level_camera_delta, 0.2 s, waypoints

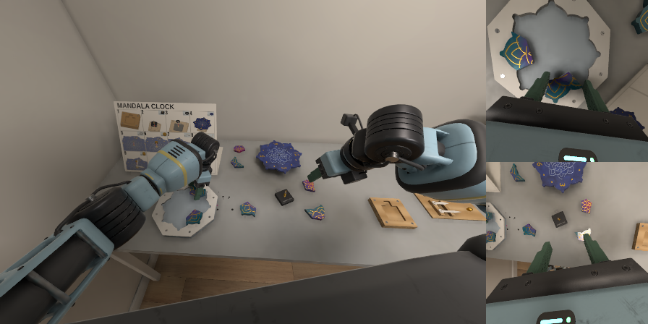R 218 358 299, -9 92 37, 97 0 24, 61. L -190 557 390, -33 93 -19, -48 1 88, 64. Base. Head -9 46. Camera 595, 0 72 70, 100 0 0

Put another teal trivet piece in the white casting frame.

R500500500 L500503499500500500492 B500500500 E499500
